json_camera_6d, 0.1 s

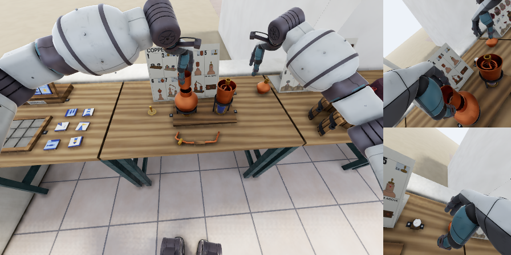R 331 -319 730, -1 59 81, 23 -79 57, 73, tips 21 11 153, 34 104 155, 9 105 155. L -30 -230 606, -1 59 81, -26 78 -57, 52, tips 22 -20 153, 34 -92 154, 9 -93 154. Base. Head 5 55. Camera 623, 0 -58 -82
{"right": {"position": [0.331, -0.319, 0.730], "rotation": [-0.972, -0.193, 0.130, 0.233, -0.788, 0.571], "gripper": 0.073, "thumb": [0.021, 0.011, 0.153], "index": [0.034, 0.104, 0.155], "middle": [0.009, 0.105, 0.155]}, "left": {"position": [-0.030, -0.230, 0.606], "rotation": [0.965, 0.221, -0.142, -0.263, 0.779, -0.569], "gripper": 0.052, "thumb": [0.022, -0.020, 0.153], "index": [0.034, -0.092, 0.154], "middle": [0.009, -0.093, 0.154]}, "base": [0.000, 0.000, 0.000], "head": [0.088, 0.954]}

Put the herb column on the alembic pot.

{"right": {"position": [0.378, -0.322, 0.760], "rotation": [-0.934, -0.291, 0.207, 0.357, -0.763, 0.539], "gripper": 0.073, "thumb": [0.021, 0.011, 0.153], "index": [0.034, 0.103, 0.155], "middle": [0.009, 0.105, 0.155]}, "left": {"position": [-0.030, -0.230, 0.606], "rotation": [0.965, 0.220, -0.143, -0.262, 0.780, -0.568], "gripper": 0.037, "thumb": [0.023, -0.038, 0.150], "index": [0.032, -0.081, 0.153], "middle": [0.009, -0.083, 0.151]}, "base": [0.000, 0.000, 0.000], "head": [0.088, 0.954]}
